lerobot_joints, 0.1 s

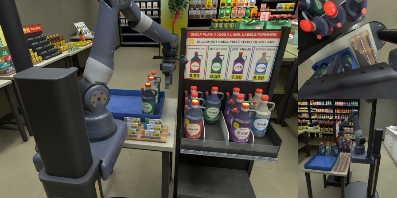R joints 41 27 92 0 62 58, 373 -277 258, 0 0 -100, -99 17 0, 52. Torso joints 575. Base. Camera -590 -341 642, 89 16 -44, 17 -99 -2
{"j1.pos": 41.4, "j2.pos": 26.7, "j3.pos": 91.8, "j4.pos": -0.1, "j5.pos": 61.6, "j6.pos": 58.5, "grip.pos": 47, "t1.pos": 574.6, "forward.pos": 0.0, "left.pos": 0.0, "turn_left.pos": 0.0}

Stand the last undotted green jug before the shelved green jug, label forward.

{"j1.pos": 39.5, "j2.pos": 27.7, "j3.pos": 90.3, "j4.pos": -0.1, "j5.pos": 62.0, "j6.pos": 60.4, "grip.pos": 47, "t1.pos": 574.6, "forward.pos": 0.0, "left.pos": 0.1, "turn_left.pos": 0.0}
